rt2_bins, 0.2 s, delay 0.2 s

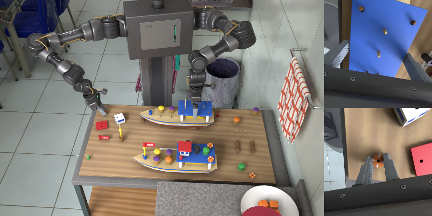R 338 -350 30, 1 39 -92, 100 -1 0, 23. L 481 118 114, 1 0 -100, 98 -22 1, 110. Base. Camera 1683 -233 1328, -71 11 -70, 16 99 -1

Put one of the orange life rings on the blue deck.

0 135 158 146 128 128 131 255 128 157 139 136 133 151 0 128 128 128
